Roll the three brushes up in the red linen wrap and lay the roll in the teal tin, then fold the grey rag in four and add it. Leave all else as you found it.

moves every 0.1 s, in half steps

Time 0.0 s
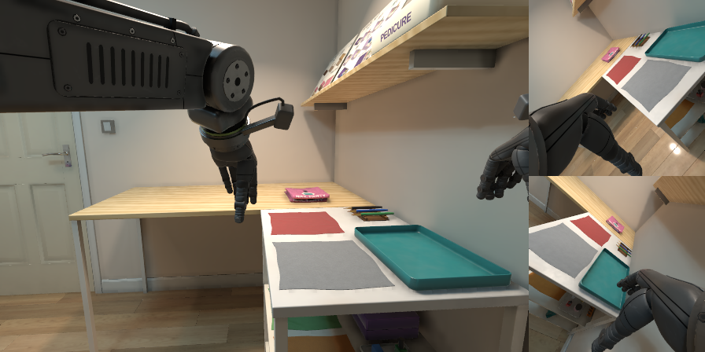C509 R592526342500600500511500599080t513490603i518589604m503590605r489590602l476588586e608506250 L492527347500600500489500401081t513510603i518411604m503411605r489410602l476412586e450484259

R501498499 L501498499
B501502500
B504506499
B507512498
B511519496
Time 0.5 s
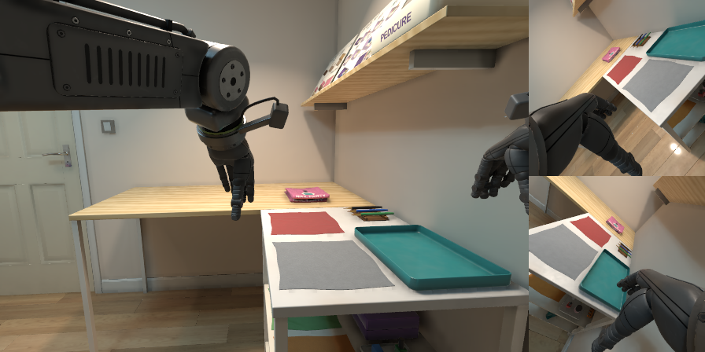C509 R590525344500600500511500599080t513490603i518589604m503590605r489590602l476588586e605506252 L490527349500600500489500401081t513510603i518411604m503411605r489410602l476412586e448484262

B515526495
B518532495
B521537494
R499500499 L499500499 B524542493
R500500497 B527546492
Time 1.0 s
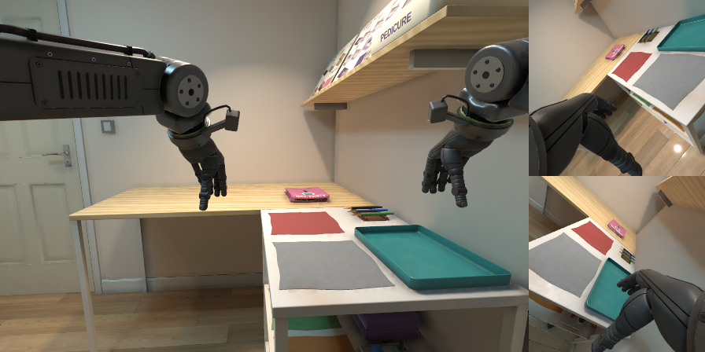C509 R574525357500600500513500599080t513490603i518589604m503590605r489590602l476588586e589506263 L475527364500600500487500401081t513510603i518411604m503411605r489410602l476412586e432484276

B529550491
B531554490
B533558490
B535560490
B536561490
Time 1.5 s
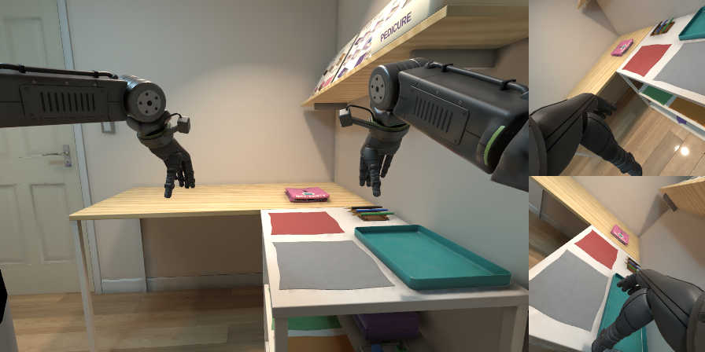C509 R550526377500600500517500599080t513490603i518589604m503590605r489590602l476588586e563506282 L452527388500600500483500401081t513510603i518411604m503411605r489410602l476412586e406484301

B536562489
B536563489
B536563489
B536562489
B536561489
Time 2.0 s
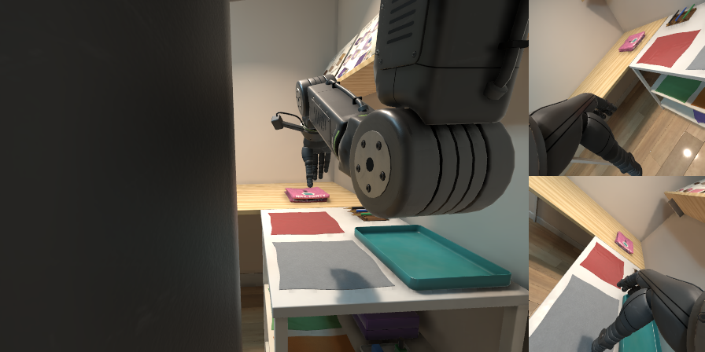C509 R525526400500600500521500598080t513490603i518589604m503590605r489590602l476588586e534506305 L427527415500600500479500402081t513510603i518411604m503411605r489410602l476412586e378484330

B534559490
B532556491
B530552491
B529549491
B526544492
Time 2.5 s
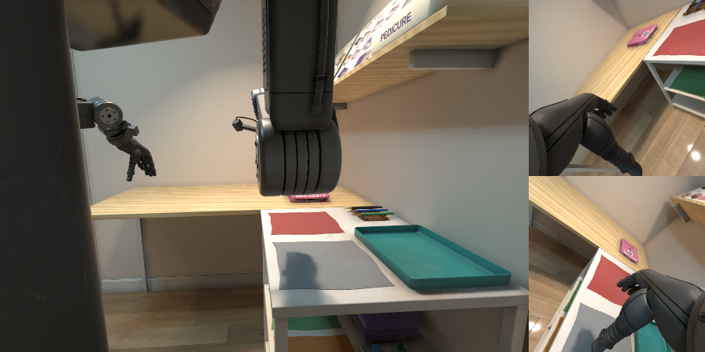C509 R504526421500600500524500597080t513490603i518589604m503590605r489590602l476588586e510506326 L407527439500600500476500403081t513510603i518411604m503411605r489410602l476412586e355484356

B523539493
B519534494
B516529495
B513523496
B509516498
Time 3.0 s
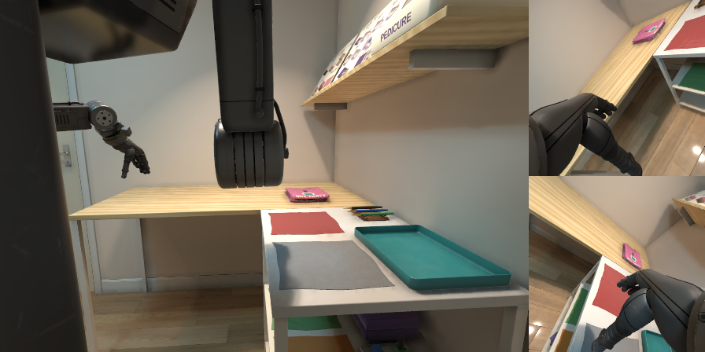C509 R493526433500600500526500596080t513490603i518589604m503590605r489590602l476588586e496506338 L396527453500600500474500404081t513510603i518411604m503411605r489410602l476412586e341484373

B505510499
B503504499
B505503497
B510506495
B517511491
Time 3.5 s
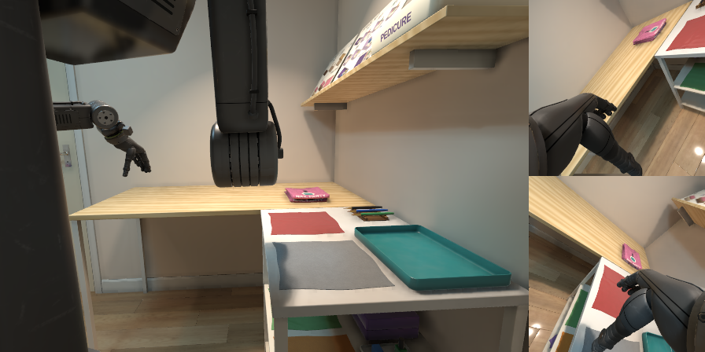C509 R493525435500600500527500596080t513490603i518589604m503590605r489590602l476588586e493506342 L396526457500600500473500404081t513510603i518411604m503411605r489410602l476412586e339484378

B524515487
B531519483
B538523481
B543527478
B548530475
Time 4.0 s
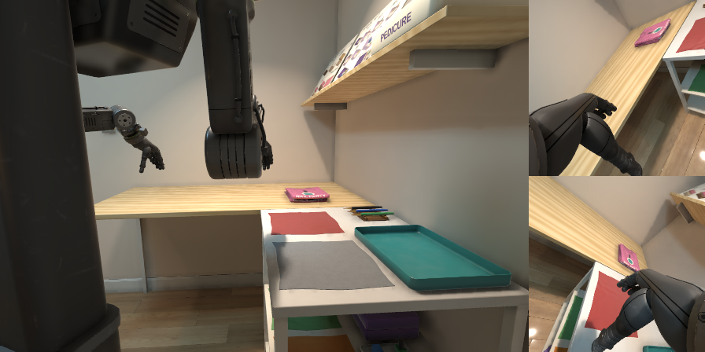C509 R494525454500600500534500594080t513490603i518589604m503590605r489590602l476588586e488506359 L399527482500600500466500406081t513510603i518411604m503411605r489410602l476412586e337484404

B552532473
B555533471
B558535470
B560536469
B561537468
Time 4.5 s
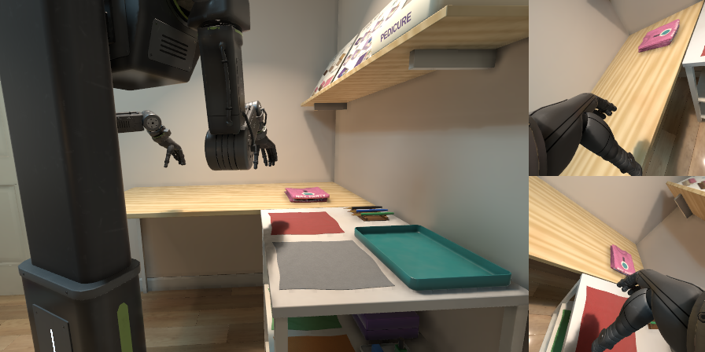C509 R499526482500600500544500590080t513490603i518589604m503590605r489590602l476588586e482506387 L407527520500600500456500410081t513510603i518411604m503411605r489410602l476412586e337484448

B562537468
B561537468
B559536469
B557534470
B554532472
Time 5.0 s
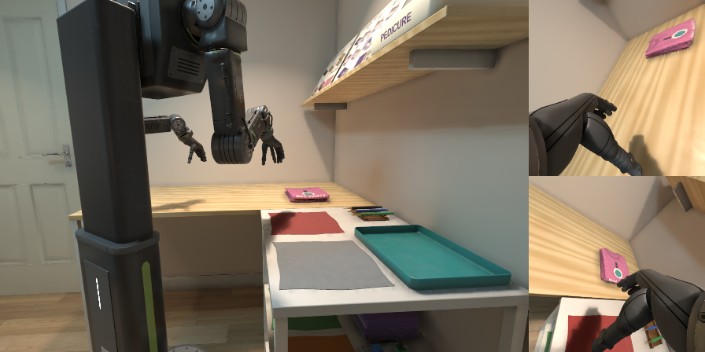C509 R507526510500600500554500584080t513490603i518589604m503590605r489590602l476588586e480506418 L420527559500600500446500416081t513510603i518411604m503411605r489410602l476412586e343484496

B550530474
B545528476
B540525479
B534521482
B528517486
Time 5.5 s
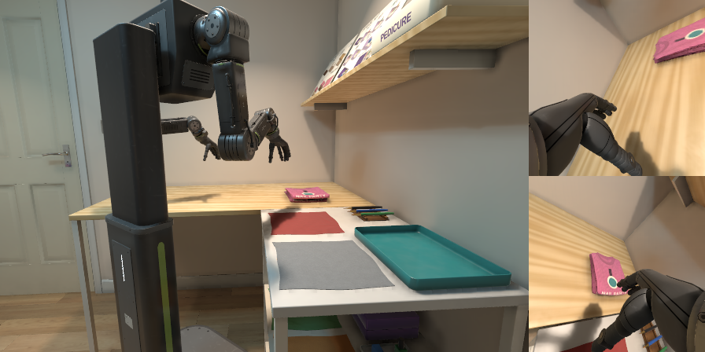C509 R515526529500600500561500579080t513490603i518589604m503590605r489590602l476588586e480506440 L432527585500600500439500421081t513510603i518411604m503411605r489410602l476412586e350484530

B521514489
B514509492
B507505496
hold
hold
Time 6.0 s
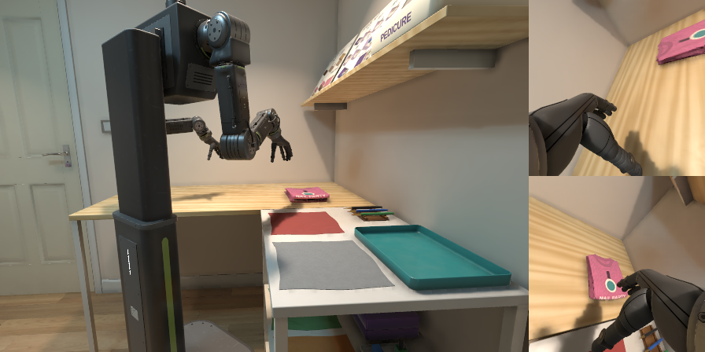C509 R516526533500600500563500578080t513490603i518589604m503590605r489590602l476588586e480506446 L435527590500600500438500422081t513510603i518411604m503411605r489410602l476412586e352484539

hold
hold
hold
hold
Lr500502500
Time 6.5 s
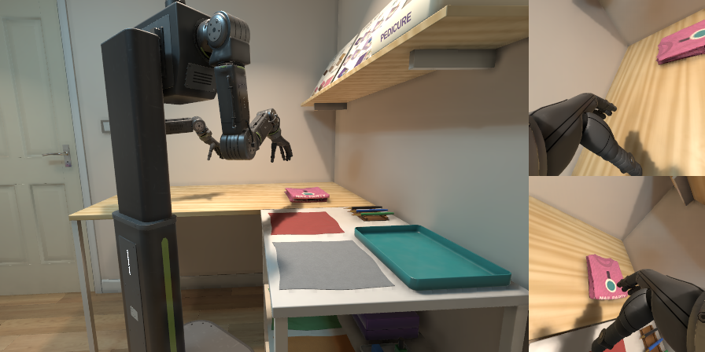C509 R516526533500600500562500578080t513490603i518589604m503590605r489590602l476588586e480506447 L435527590500600500438500422081t513510603i518411604m503411605r489410602l476412586e353484539

Li501500500m501500500r500521501l501508504
Li502500500r501546487l503534504
Lm502500500r502551465l506553486
Lr502535454l505545465
Ll503523463
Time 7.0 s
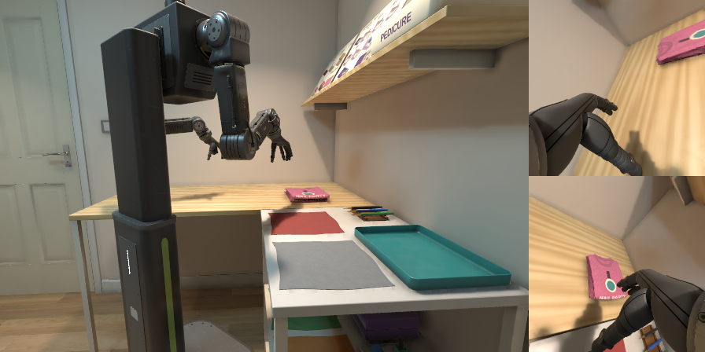C509 R516526533500600500562500578080t513490603i518589604m503590605r489590602l476588586e480506447 L435527590500600500438500422081t513510603i520411604m505411605r491466564l482467566e353484539

Lr501502488l500503477
Lr500500498l500500493
Lr500500498l501500498
Rr500498500 Lr500499497l500500497
Ri501500500m501500500r500479500l501492504 Lr500500498
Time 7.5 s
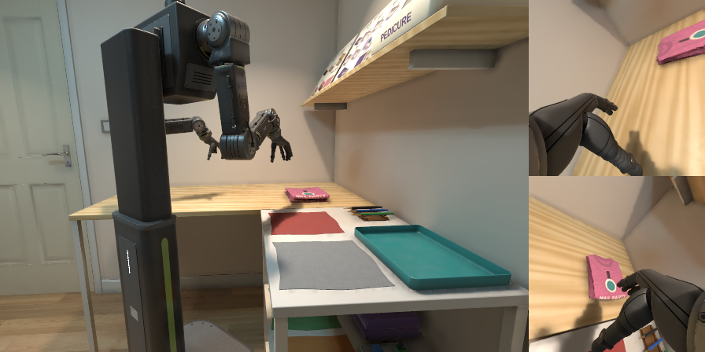C509 R516526533500600500562500578080t513490603i518589604m503590605r489588602l476588586e480506447 L435527590500600500438500422081t513511603i520411604m505411605r492466556l482468551e353484539

Ri502500500r501453487l503466504 Lr500500499l500499498
Rm502500500r502449465l506447486
Rr502466454l505455465
Rr501489468l503477463
Rr501499485l500497477
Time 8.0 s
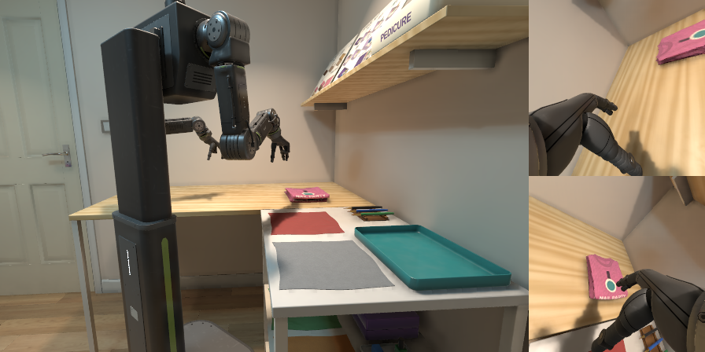C509 R516526533500600500562500578080t513490603i520589604m505590605r491534559l482532556e480506447 L435527590500600500438500422081t513511603i520411604m505411605r492467556l482467550e353484539

Rr500500496l500500493
hold
R500498497r500500499l501500498e494504506
Re471510516 Le499508504
Re451514528 Le497512506
R500500497e450512529
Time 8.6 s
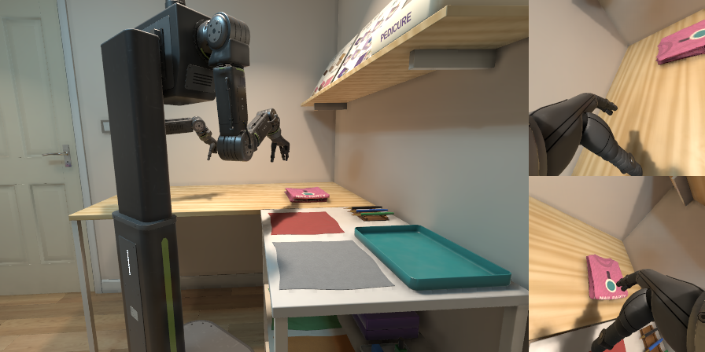C509 R516526533500600500562500578080t513489603i520589604m505590605r492534556l482532551e477507449 L435527590500600500438500422081t513511603i520411604m505411605r492467556l482467550e352485540

Rl500500499e464508521
hold
hold
hold
hold
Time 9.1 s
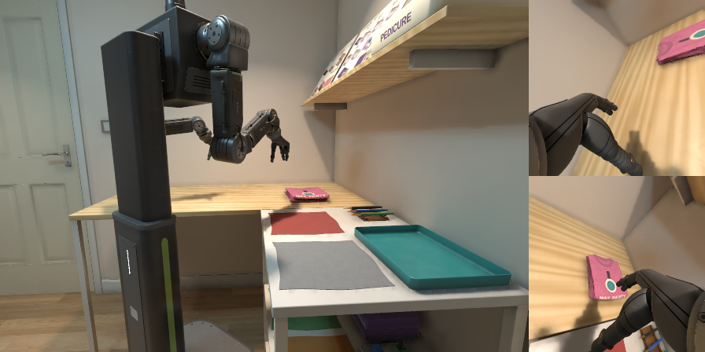C509 R516526533500600500562500578080t513489603i520589604m505590605r492534556l482532550e472508451 L435527590500600500438500422081t513511603i520411604m505411605r492467556l482467550e352486540

hold
R501500496i500499500 L500502497i500501500
R513504490501498499500t500506501i500491501m500494500e525504483 L503514500503502497500t500494501i500509501m500506500
R529512481504494496500t500511501i500486501m500488500e552506461 L506530503507506496500t500489501i500514501m500512500
R556526468508488494500t500511501i500486501m500488500e593504426 L509550508510510493500t500489501i500514501m500512500
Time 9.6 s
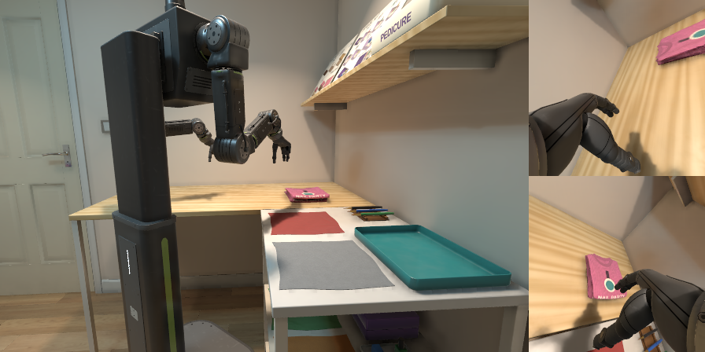C509 R519527532501600501561499579070t513497604i520578605m505582605r492534556l482532550e475509449 L436530591501600502436502423070t513503604i520422605m505419605r492467556l482467550e352487540

R580538455513482493500t500512500i500488500m500488500e621494400 L512566511511512491500t500488500i500512500m500512500
R598546444514478491500t500512500i500489500m500488500e620484390 L513576512514514488500t500488500i500511500m500512500
R609550438517476491500t500513500i500489500m500488500 L513582512514514488500t500487500i500511500m500512500
R613554437517474491500t500513500i500488500m500488500 L512584514514514486500t500488500i500505500m500511500
R615554436517474491500t500511500i500495500m500488500 L512582514514514486500t500496500i500504500m500505500
